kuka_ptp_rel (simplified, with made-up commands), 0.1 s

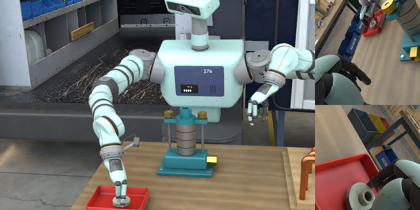R joints 95 35 -76 40 105 -56 18, 758 -147 23, 0 0 -100, 93 38 0, 25, tips 11 14 104, 11 65 105, 5 37 53. L joints 76 84 -41 117 117 -81 38, 503 218 169, 0 1 -100, -77 64 0, 25, tips 13 -13 105, 13 -65 105, 6 -37 62. Torso joints 170. Base. Camera 1831 192 673, -93 -19 -32, -19 98 -4

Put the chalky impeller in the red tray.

R: PTP_REL {A1 -0.08, A2 -0.12, A3 -0.26, A4 -0.19, A5 0.17, A6 0.27, A7 -0.20}
R: GRIP(9.9)
L: PTP_REL {A1 -0.06, A2 -0.09, A3 -0.05, A4 -0.08, A5 -0.08, A6 0.03, A7 -0.05}
